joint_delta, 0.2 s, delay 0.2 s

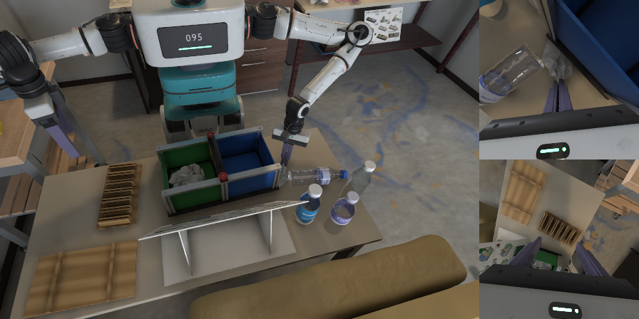R joints 84 74 -57 114 -80 116 -66, 367 -371 1082, 0 0 -100, -95 -30 0, 90. L joints 78 72 -115 126 -122 57 -148, 333 287 780, 13 -8 -99, -52 -85 0, 3. Torso joints 384. Base. Camera 928 -20 1616, -61 13 -79, 19 98 1

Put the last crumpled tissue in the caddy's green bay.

L505522501508508501481497 B500500500
